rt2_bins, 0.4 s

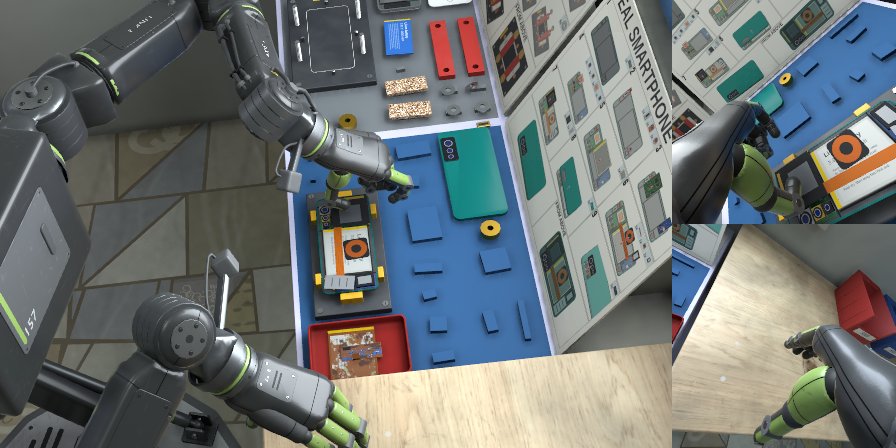R 492 -154 174, 0 0 -100, 100 0 0, 96, tips 15 -12 123, 21 106 124, 4 106 125, -13 107 122, -28 104 102. L 475 261 40, 5 1 -100, -97 -23 -5, 34, tips 17 -13 111, 15 -80 110, 7 -44 74, -10 -40 66, -21 -39 59. Base. Camera 740 -680 1264, -20 58 -79, 97 20 -9

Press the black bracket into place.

0 128 128 128 128 128 128 0 128 128 128 128 128 128 128 128 128 128 128 128 128 128 128 137 88 134 128 128 128 163 127 128 127 128 128 128 128 128 128 128 128 128 128 128 128 128 128 128
